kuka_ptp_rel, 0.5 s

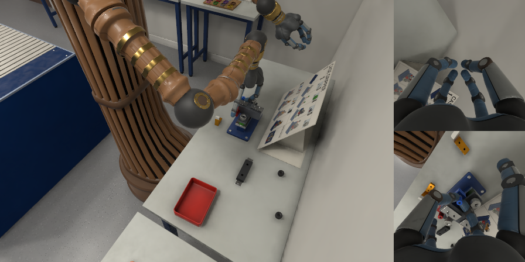R joints 20 60 -97 106 59 -92 92, 507 82 116, -1 0 -100, 100 -7 -1, 7, tips 0 -14 177, 115 0 177, -1 13 177, -116 0 177. L joints 84 75 -115 127 9 -67 -27, 673 459 239, 75 27 -60, -11 95 29, 19, tips 0 19 179, 20 0 179, 0 -19 179, -19 0 179. Torso joints 505. Base. Camera 654 -721 845, -27 57 -78, 90 43 0

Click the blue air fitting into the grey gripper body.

R: PTP_REL {A1 -0.04, A2 0.39, A3 0.80, A4 1.48, A5 0.54, A6 -1.28, A7 0.93}
R: GRIP(0.0)
L: PTP_REL {A1 0.21, A2 0.02, A3 -0.08, A4 0.32, A5 -0.16, A6 -0.11, A7 0.05}
